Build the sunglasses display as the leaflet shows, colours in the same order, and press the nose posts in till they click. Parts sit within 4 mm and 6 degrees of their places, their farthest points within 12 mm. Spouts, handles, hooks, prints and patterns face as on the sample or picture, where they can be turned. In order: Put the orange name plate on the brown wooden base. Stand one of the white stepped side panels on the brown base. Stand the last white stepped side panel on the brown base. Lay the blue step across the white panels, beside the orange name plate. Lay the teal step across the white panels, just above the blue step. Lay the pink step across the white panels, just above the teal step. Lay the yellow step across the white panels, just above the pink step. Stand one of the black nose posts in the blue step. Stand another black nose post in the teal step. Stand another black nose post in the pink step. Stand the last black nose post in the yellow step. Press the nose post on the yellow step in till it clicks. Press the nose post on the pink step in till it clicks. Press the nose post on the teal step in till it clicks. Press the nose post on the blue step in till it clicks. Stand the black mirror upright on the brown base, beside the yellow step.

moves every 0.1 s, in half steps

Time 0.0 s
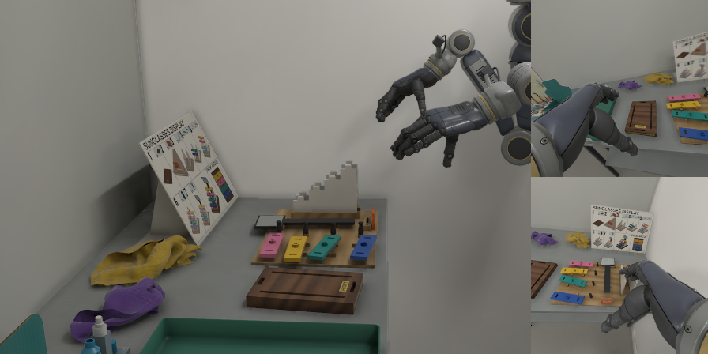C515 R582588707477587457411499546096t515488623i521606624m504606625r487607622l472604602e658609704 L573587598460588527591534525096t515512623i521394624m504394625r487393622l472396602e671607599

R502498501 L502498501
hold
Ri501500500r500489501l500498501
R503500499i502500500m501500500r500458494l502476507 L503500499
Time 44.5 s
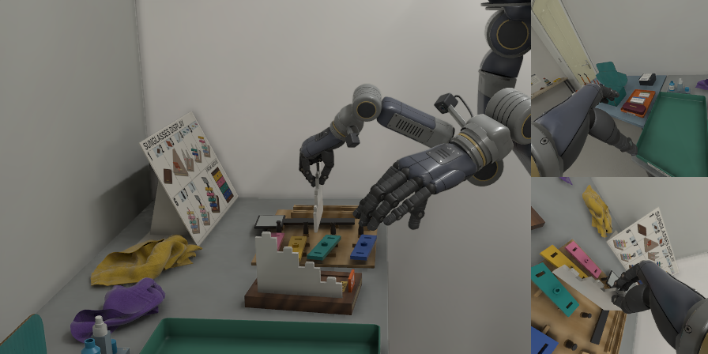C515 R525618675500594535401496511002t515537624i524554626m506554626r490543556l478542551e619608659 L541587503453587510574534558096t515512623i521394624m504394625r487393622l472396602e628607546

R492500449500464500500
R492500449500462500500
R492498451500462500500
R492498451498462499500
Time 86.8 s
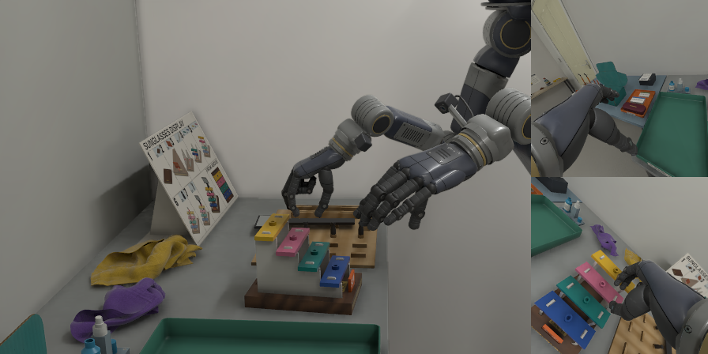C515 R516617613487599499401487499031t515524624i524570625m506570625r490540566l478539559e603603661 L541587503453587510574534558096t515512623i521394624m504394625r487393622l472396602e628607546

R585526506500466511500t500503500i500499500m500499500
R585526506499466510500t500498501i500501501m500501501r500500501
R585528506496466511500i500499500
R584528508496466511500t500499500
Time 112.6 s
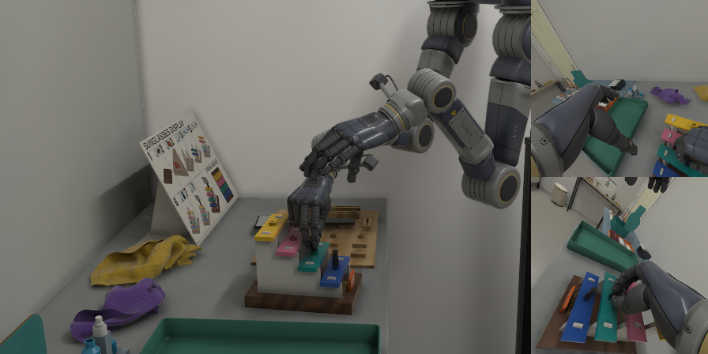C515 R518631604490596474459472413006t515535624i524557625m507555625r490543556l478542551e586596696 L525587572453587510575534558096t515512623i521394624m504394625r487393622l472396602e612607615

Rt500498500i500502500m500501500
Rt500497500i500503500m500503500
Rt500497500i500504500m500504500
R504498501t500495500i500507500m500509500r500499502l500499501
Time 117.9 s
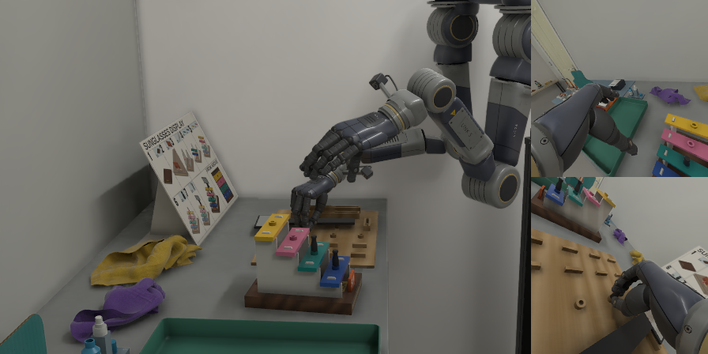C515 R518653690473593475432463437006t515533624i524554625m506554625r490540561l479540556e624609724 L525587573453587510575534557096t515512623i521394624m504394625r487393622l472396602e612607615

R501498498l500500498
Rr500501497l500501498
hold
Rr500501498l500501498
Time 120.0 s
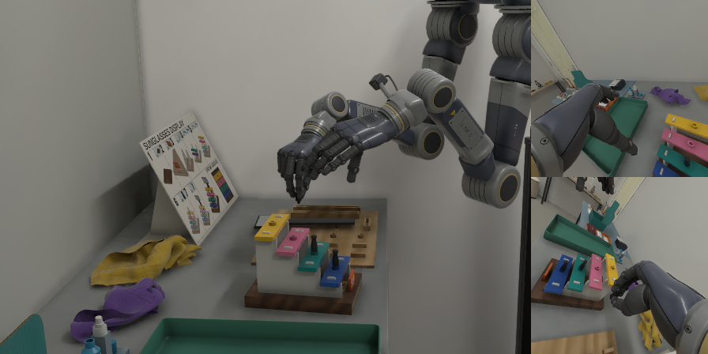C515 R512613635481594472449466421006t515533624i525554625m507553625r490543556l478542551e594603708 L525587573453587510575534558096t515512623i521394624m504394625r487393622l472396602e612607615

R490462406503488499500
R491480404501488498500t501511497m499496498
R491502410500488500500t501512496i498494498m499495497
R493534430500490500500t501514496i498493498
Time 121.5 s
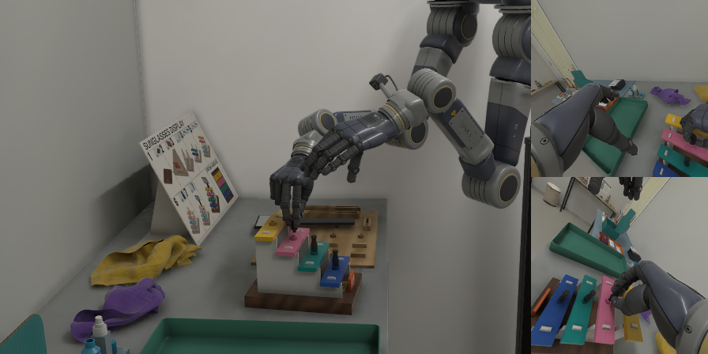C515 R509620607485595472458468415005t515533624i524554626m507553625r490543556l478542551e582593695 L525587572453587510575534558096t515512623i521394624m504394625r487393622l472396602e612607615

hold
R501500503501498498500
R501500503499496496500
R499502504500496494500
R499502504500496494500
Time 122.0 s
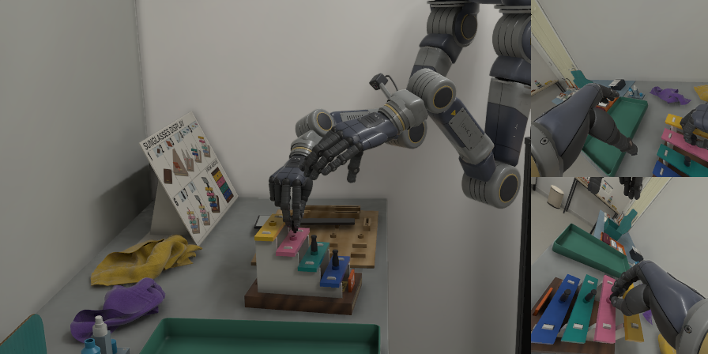C515 R509621607489595472459470414005t515533624i524554626m507553625r490543556l478542551e581593695 L525587572453587510575534558096t515512623i521394624m504394625r487393622l472396602e612607615

R499502502
R500502500
R498504499
R498504499
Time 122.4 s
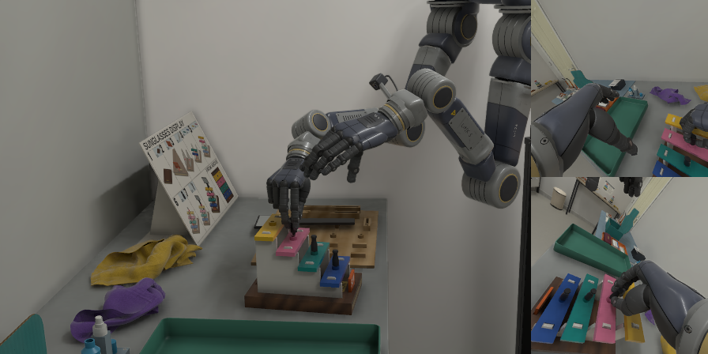C515 R508622607491596472460471413005t515533624i524554626m507553625r490543556l478542551e580592694 L525587572453587510575534558096t515512623i521394624m504394625r487393622l472396602e612607615

R500506500
R503506503
R503504503
hold
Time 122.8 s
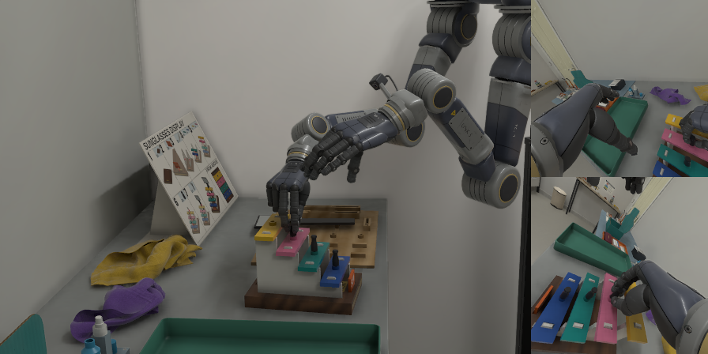C515 R508624607491596472460471413005t515533624i524554626m507553625r490543556l478542551e580592694 L525587572453587510575534558096t515512623i521394624m504394625r487393622l472396602e612607615

hold
Rt502510497m499497499
hold
R503498503
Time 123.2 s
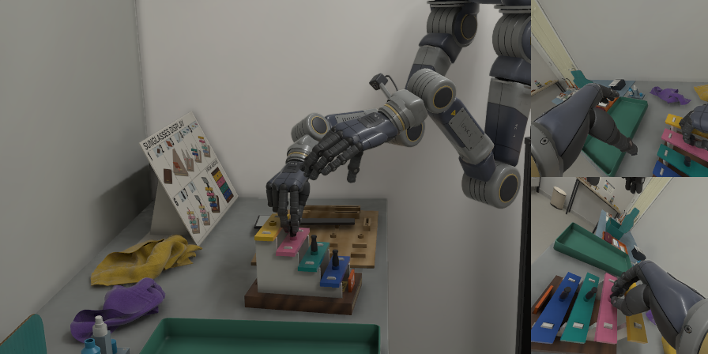C515 R508624607491596472460471413005t515534624i524554626m506554625r490543556l478542551e580592694 L525587572453587510575534558096t515512623i521394624m504394625r487393622l472396602e612607615

hold
hold
R503498503
Rt501504499i499497499m500498499
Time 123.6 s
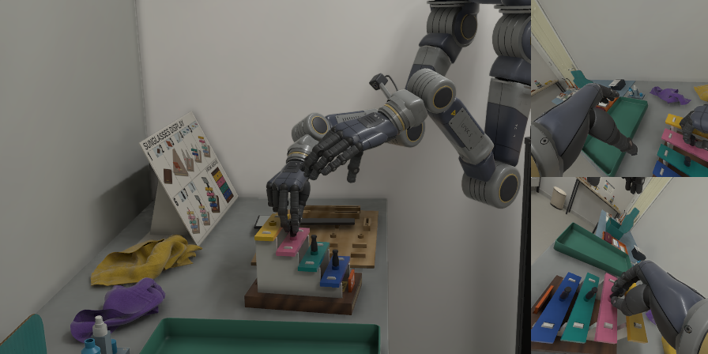C515 R508624607491596472460471413005t515534624i524554626m506554625r490543556l478542551e580592694 L525587572453587510575534558096t515512623i521394624m504394625r487393622l472396602e612607615

Rt500499500i500501500m500501500
Rt500498500i500502500m500502500
Rt500497500i500503500m500503500
Rt500496500i500504500m500504500
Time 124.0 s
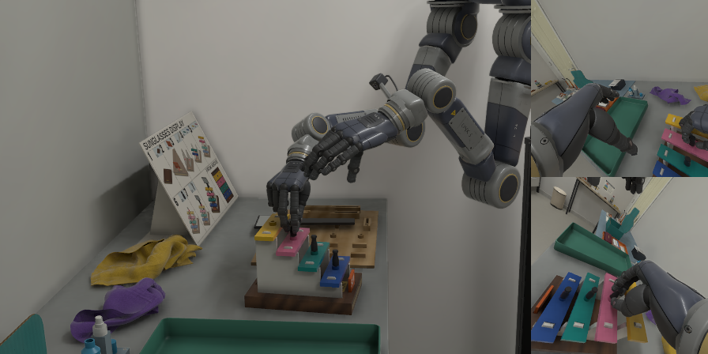C515 R508624607491596472460471413010t515531624i524557626m506556625r490543556l478542551e580592694 L525587572453587510575534558096t515512623i521394624m504394625r487393622l472396602e612607615

Rt500495500i501510500m500510500r500499502l500499501
R501496503t500499500i500510499m500511500r500498506l501498505
Ri499506499m501508500r500499504l500499503
Ri499501500m501502500r500497504l501498505
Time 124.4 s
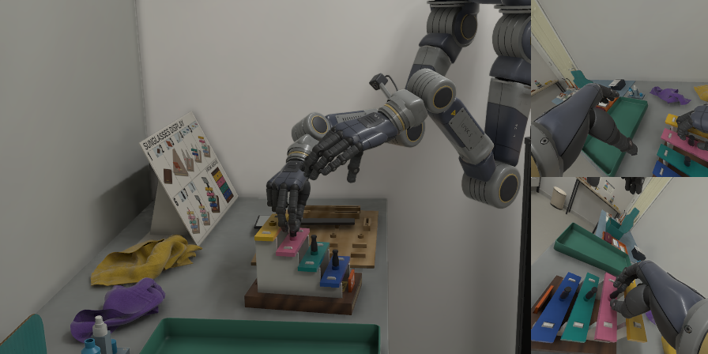C515 R508623607491596472460471413023t515529624i524566625m506566625r490542560l478541555e580592694 L525587572453587510575534558096t515512623i521394624m504394625r487393622l472396602e612607615

Rr500498504l500500503
R503494503t500495500i500504500m500504500
R503478503l500500502
R502462505i500504500r500500502
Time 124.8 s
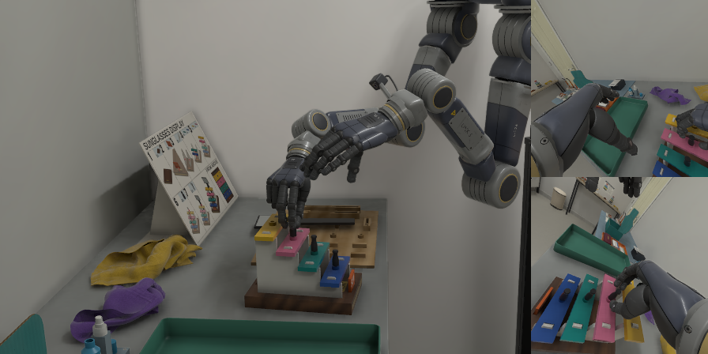C515 R508620607491595472460470413029t514525624i524569625m506569625r490539564l478540558e580592694 L525587572453587510575534558096t515512623i521394624m504394625r487393622l472396602e612607615

R500448511500502500500
R500446525500510500500r500501501l501500501
R499462559499522502500r500501501
R498488586499530502500l501499501
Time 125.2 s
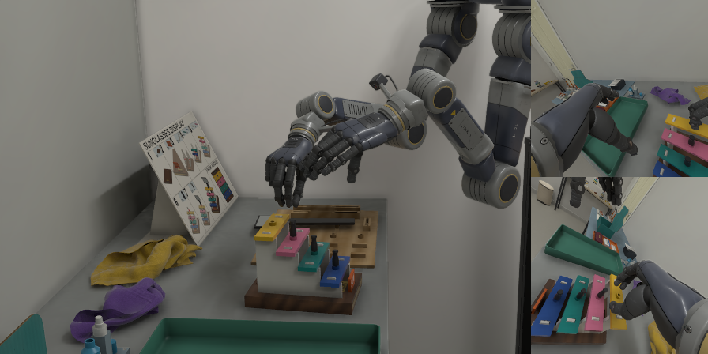C515 R508612616487595473451470418031t514524624i524570625m506570625r490540566l479540559e582594697 L525587572453587510575534558096t515512623i521394624m504394625r487393622l472396602e612607615

R496508598497534501500
R496524598499536502500
R496534598499536504500
R494538595499534504500
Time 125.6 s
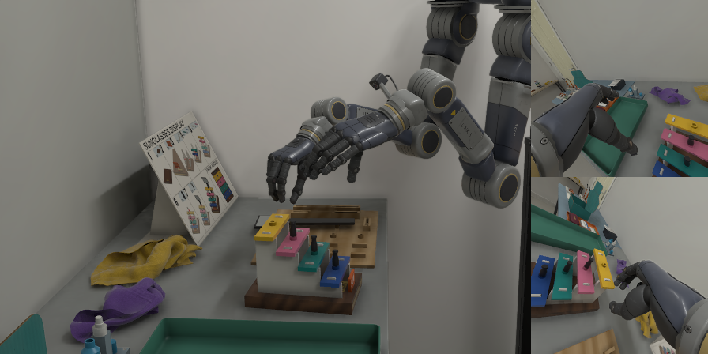C515 R506617637478595476431467435031t514524624i524570625m506570625r490540566l479539560e593603707 L525587573453587510575534557096t515512623i521394624m504394625r487393622l472396602e612607615

R495544594499534502500
R495546594499534502500
R498546592501534503500
R496544592501534503500
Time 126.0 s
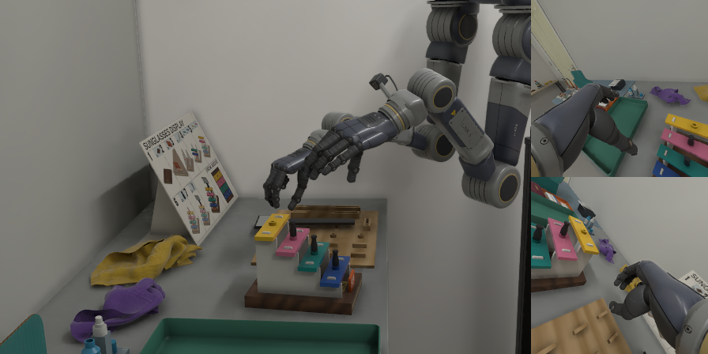C515 R504627657471594483417466455031t514524624i524570625m506570625r490540566l479539560e605607715 L525587573453587510575534557096t515512623i521394624m504394625r487393622l472396602e612607615

R496544592501534504500
R496546592501534504500
R496546590499534502500
R496546590499534502500
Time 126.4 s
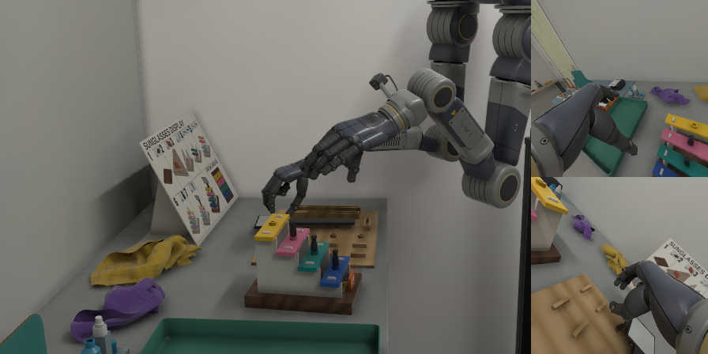C515 R503637677466593490409464478031t514524624i524570625m506570625r490540566l479539560e614609720 L525587573453587510575534557096t515512623i521394624m504394625r487393622l472396602e612607615

R496544585501532503500
R495538575501528503500
R497526556501520503500
R498516535501514503500
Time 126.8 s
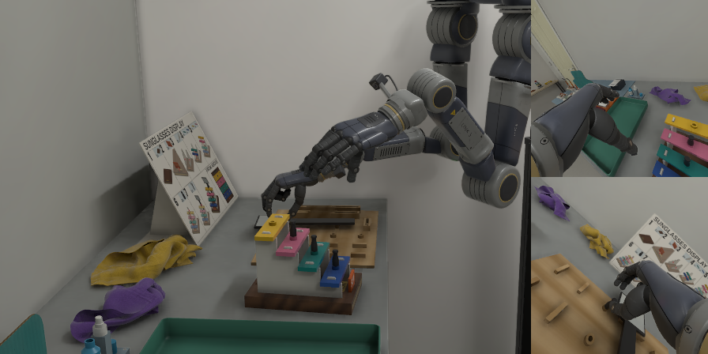C515 R502644692463593497407462494031t514524624i524570625m506570625r490540566l479539560e618609723 L525587573453587510575534557096t515512623i521394624m504394625r487393622l472396602e612607615

R500508517
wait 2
R502498501
hold
R502502501t501505500i500495500m500496500
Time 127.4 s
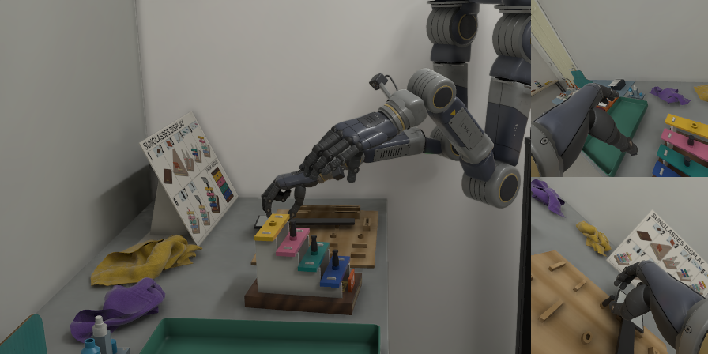C515 R501645693462593498407462496031t514524624i524570625m506570625r490540566l479539560e619609723 L525587573453587510575534557096t515512623i521394624m504394625r487393622l472396602e612607615

R503516499501502498500
R501530498t500505500i500495500m500496500
R501532498498502499500t500505500i500494500m500495500
R502526501t500504500i500495500
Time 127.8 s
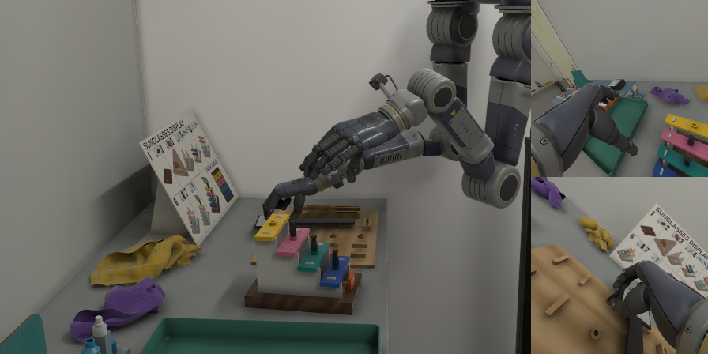C515 R501651693463593499407463497018t515530624i524563626m506565625r490540566l479539560e618609722 L525587573453587510575534558096t515512623i521394624m504394625r487393622l472396602e612607615

R502514501t500504500i500494500m500495500
Rt500504500i500494500m500495500
Rt500499500i500494500m500495500
Ri500494500m500495500
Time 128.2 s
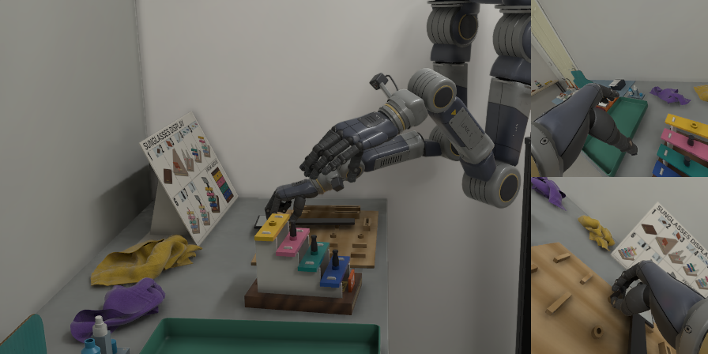C515 R502652693463593498407463497010t515532625i524556626m506559625r490540566l479539560e618609722 L525587573453587510575534557096t515512623i521394624m504394625r487393622l472396602e612607615

Ri500494500m500495500
Rm500495500
Ri500498499m500495500
Rt500505499i499496498m500499499
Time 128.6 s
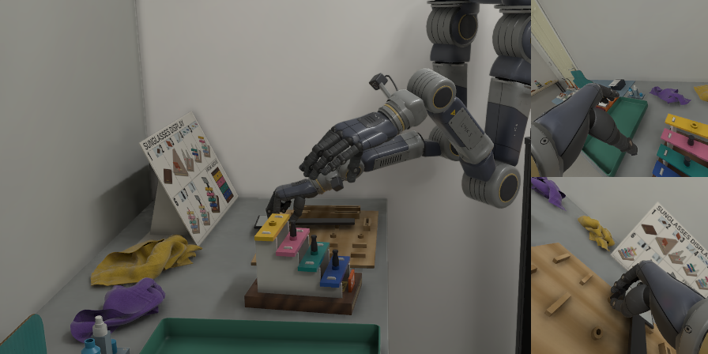C515 R501652693463593498407463497008t515530625i524552626m506554626r490540566l479539560e618609722 L525587573453587510575534557096t515512623i521394624m504394625r487393622l472396602e612607615

Rt501511497i499495498m500498498r500500498l500501498
Rt501515496i498493498m499497497r500500497l500500497
Rt501511497i498494498l501500497
Rr500500497l501500497
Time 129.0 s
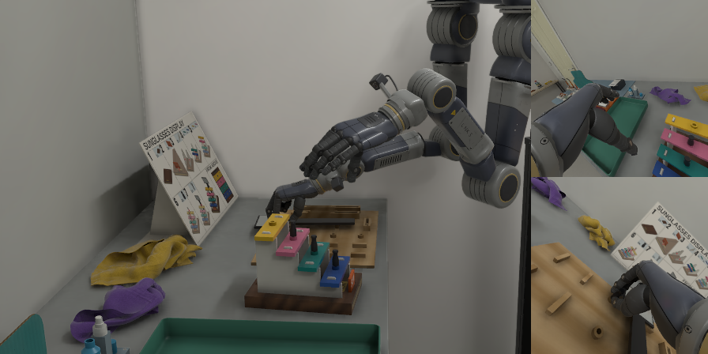C515 R501653693463593498407463497005t515533624i524552626m506555625r490540563l479539557e618609722 L525587573453587510575534558096t515512623i521394624m504394625r487393622l472396602e612607615

R502494501m500495498r500500497
R501478496500498500500l500500498
R501460485500492500500t502511497r500500497l500500498
R499448460500484500500
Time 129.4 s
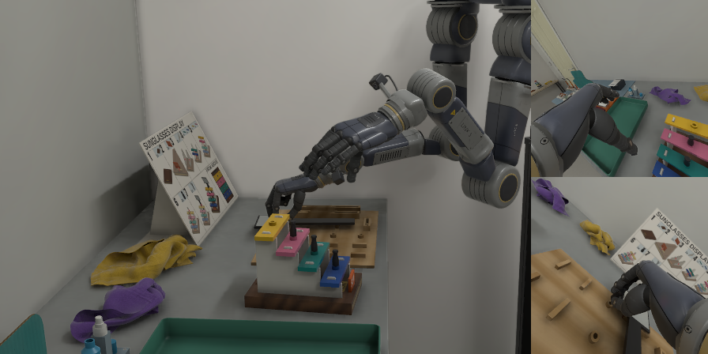C515 R501647690464593497407464493005t515533624i524552626m506554625r490540560l479539554e618609722 L525587573453587510575534557096t515512623i521394624m504394625r487393622l472396602e612607615

R500442434500474500500t502510497m500496498r500501497l500501498
R500438415501468498500
R497438410501466498500
R498438408501464498500t501510497r499501498l500501498
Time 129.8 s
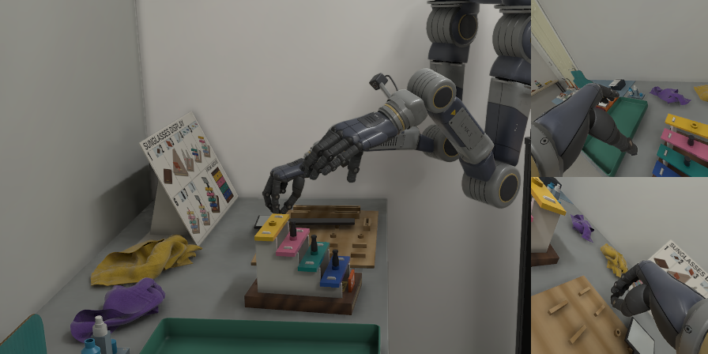C515 R501634671466594489411465471005t515533624i524552626m506554625r490541558l479540553e612608719 L525587573453587510575534558096t515512623i521394624m504394625r487393622l472396602e612607615

R499440411501464498500e455492465
R497438410501464498500t501511497
R499438406501464498500t501510497r500502499l500501499
R498440408501464498500
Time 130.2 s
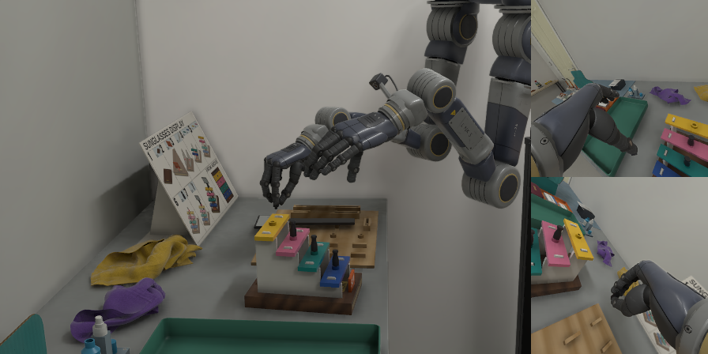C515 R500621651472594482421466448005t515533624i524552626m506555625r490542556l478542551e601606711 L525587573453587510575534558096t515512623i521394624m504394625r487393622l472396602e612607615

R498442408501464498500
R498444408500464500500t502511497
R499448406500464500500
R499454404501464498500t502513496i498493498m500495498
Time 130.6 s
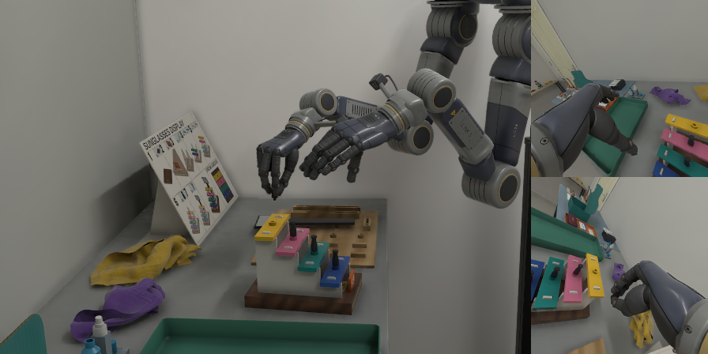C515 R500609629479595476438468428005t515533624i524552626m506555625r490543556l478542550e587599703 L525587573453587510575534558096t515512623i521394624m504394625r487393622l472396602e612607615

R497466404501464498500t502514495i498492497
R497494410501464498500
R498518425500470500500
R500534458500484500500t502514496i498493497m499494497
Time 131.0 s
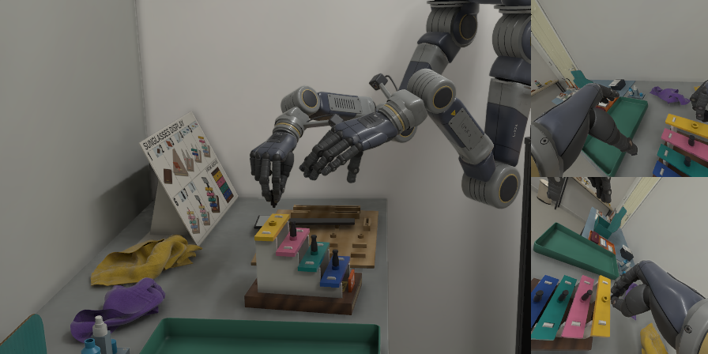C515 R499609611486595473457470415005t515533624i524551626m507555625r490543556l478542550e575588694 L525587572453587510575534558096t515512623i521394624m504394625r487393622l472396602e612607615

R503534486498494499500
R504520499
Rm500495498
R501500503499500502500t501510497i499495498m500497498
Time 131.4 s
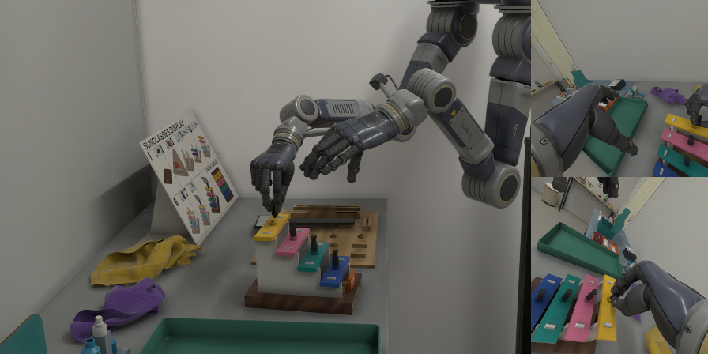C515 R499613610487595472458469415005t515533624i524551626m506554625r490543556l478542550e575588694 L525587573453587510575534558096t515512623i521394624m504394625r487393622l472396602e612607615

hold
hold
Rm499496498
hold
hold
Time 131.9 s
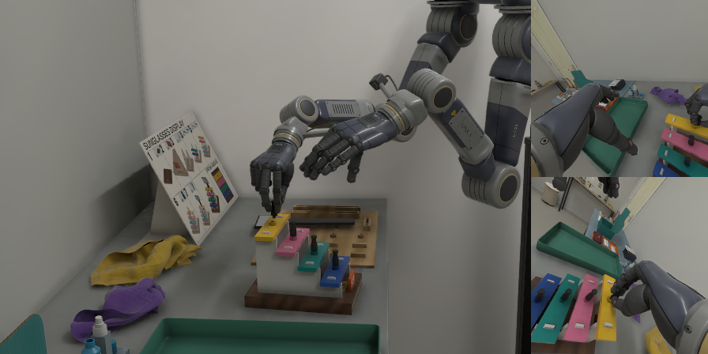C515 R499614610486595472458469415005t515533624i525552626m506555625r490543556l478542550e575588694 L525587572453587510575534558096t515512623i521394624m504394625r487393622l472396602e612607615

R500498500503500497500
R499500497504500495500
R497502497503500497500
R498504499501500498500
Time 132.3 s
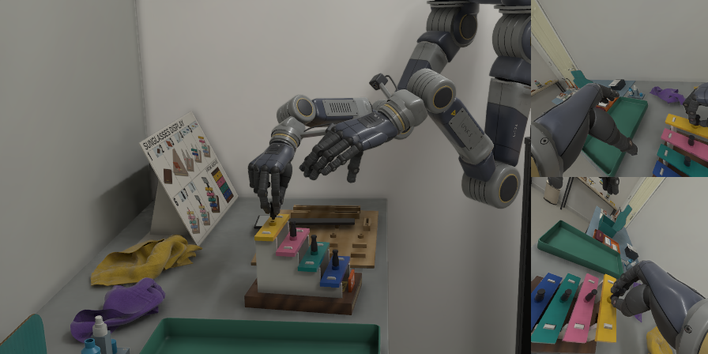C515 R498614609489596475458472414005t515533624i525552626m506555625r490543556l478542550e574586692 L525587572453587510575534558096t515512623i521394624m504394625r487393622l472396602e612607615

R498502499
R497504501
R499506502
R503508503
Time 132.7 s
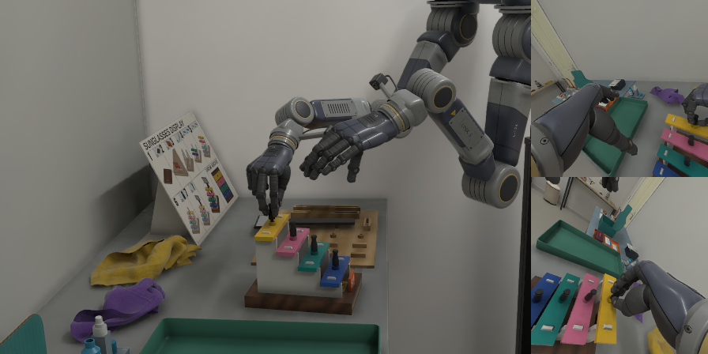C515 R498615609489596474458472414005t515533624i525552626m506555625r490543556l478542550e573585692 L525587573453587510575534558096t515512623i521394624m504394625r487393622l472396602e612607615

hold
Rt502511497i498493498m500495498
Rt502512496i497493497
Rt502514496i497492497m500494498
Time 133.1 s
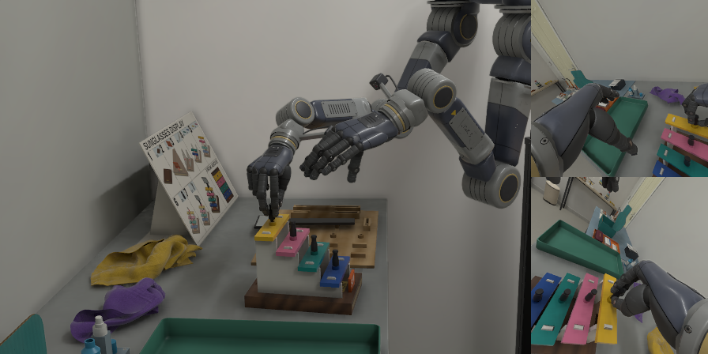C515 R498615609489596474458471414004t515534624i524551626m506555624r490543556l478542550e573586692 L525587573453587510575534558096t515512623i521394624m504394625r487393622l472396602e612607615

hold
R503500503
R503498503
R501496503
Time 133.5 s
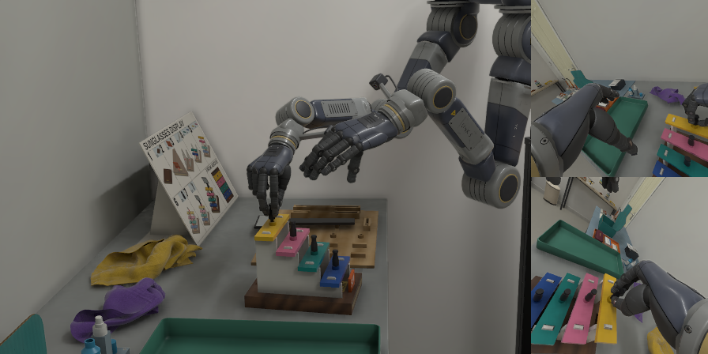C515 R498615609489596474457472414004t514534624i524552626m506555625r490543556l478542550e573586692 L525587572453587510575534558096t515512623i521394624m504394625r487393622l472396602e612607615

R499496502t502509497i498494498m500496498
R501498504
R501500503
R503504503
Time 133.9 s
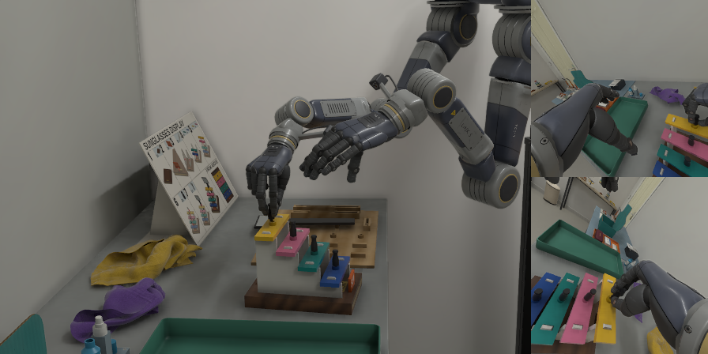C515 R498615609489596474458472414005t515533624i524552626m506554625r490543556l478542550e573585692 L525587573453587510575534558096t515512623i521394624m504394625r487393622l472396602e612607615

R503508503
hold
Rt502512496i498493497m500496498
Rt502513496i498492497m500495498
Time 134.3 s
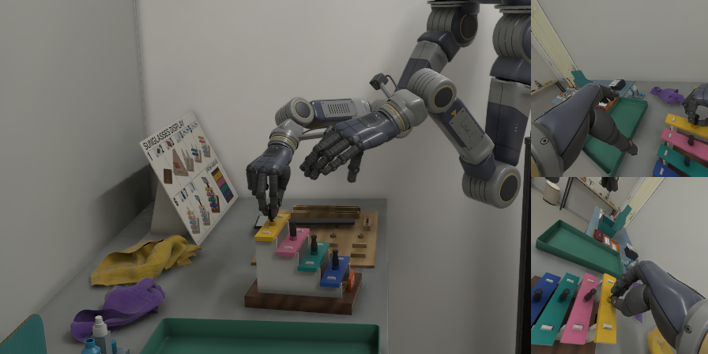C515 R498615609489596474458471414005t515534624i524552626m506555625r490543556l478542550e573585692 L525587573453587510575534558096t515512623i521394624m504394625r487393622l472396602e612607615

Rt502514496
hold
R503502503
R503496503
R502496501
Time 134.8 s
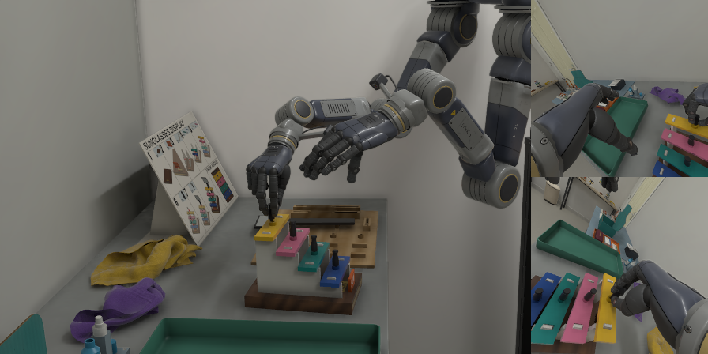C515 R498615609489596474457472414004t515534624i524552626m506555625r490543556l478542550e573585692 L525587572453587510575534558096t515512623i521394624m504394625r487393622l472396602e612607615

hold
R502498501
R502500501
R502504501
R503508503
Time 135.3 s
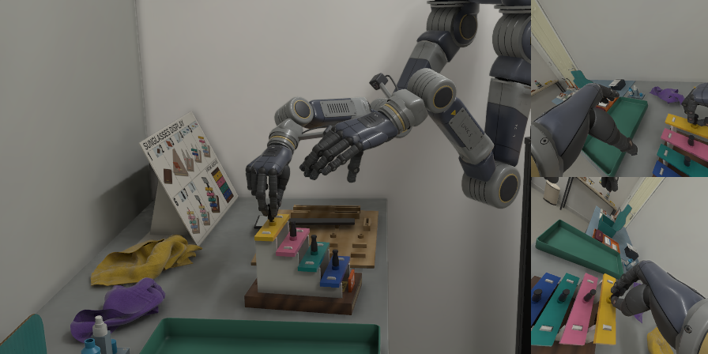C515 R497615609489596474458472414004t515534624i524552626m506555625r490543556l478542550e573585692 L525587573453587510575534558096t515512623i521394624m504394625r487393622l472396602e612607615

R503508503
hold
hold
R503502503
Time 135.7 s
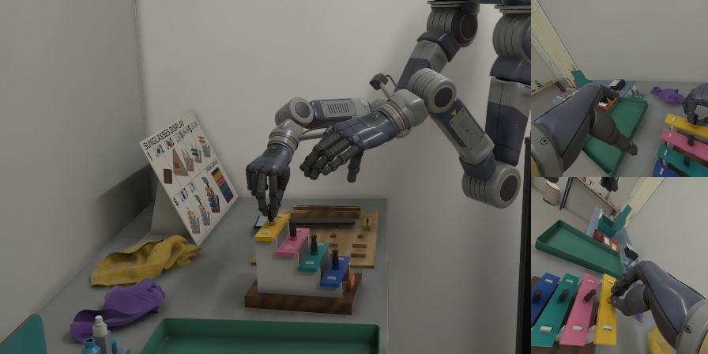C515 R497615609489596474458471414004t515534624i524552626m506555625r490543556l478542550e573585692 L525587573453587510575534558096t515512623i521394624m504394625r487393622l472396602e612607615

R503496503
hold
R501496504
R502498505
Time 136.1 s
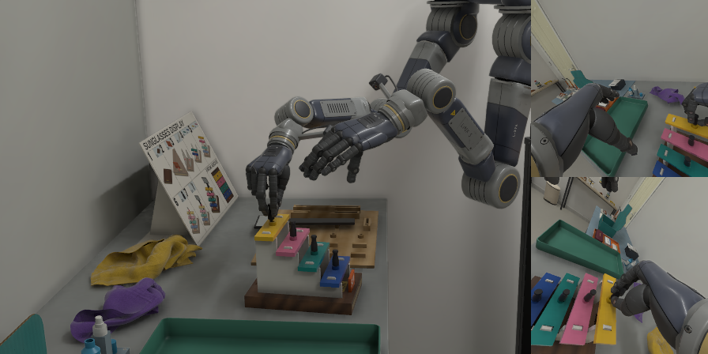C515 R497615609489596474458472414004t515534624i524552626m506555625r490543556l478542550e573585692 L525587572453587510575534558096t515512623i521394624m504394625r487393622l472396602e612607615

R503500503
R503504503
R501508503
hold
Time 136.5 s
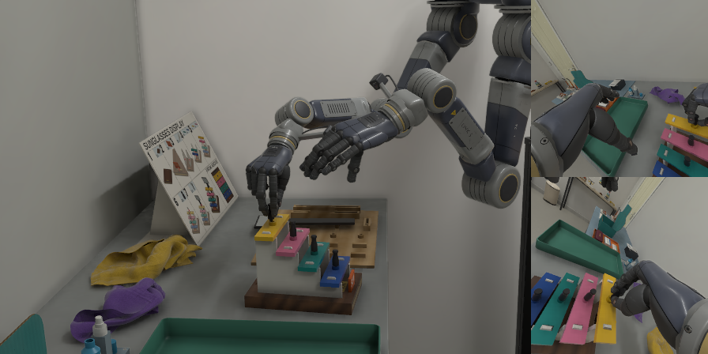C515 R497615609489596474458471414004t515534624i524552626m506555625r490543556l478542550e573585692 L525587573453587510575534558096t515512623i521394624m504394625r487393622l472396602e612607615

hold
hold
R501494503
R503484503500500500500
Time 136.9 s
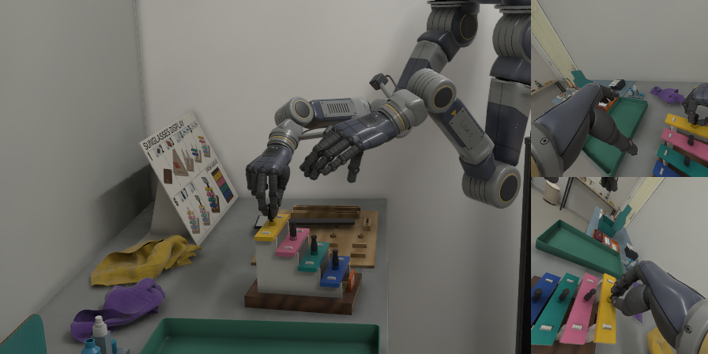C515 R497615609489596474458472414004t515534624i524552626m506555625r490543556l478542550e573585692 L525587573453587510575534558096t515512623i521394624m504394625r487393622l472396602e612607615

R501484503
hold
hold
hold
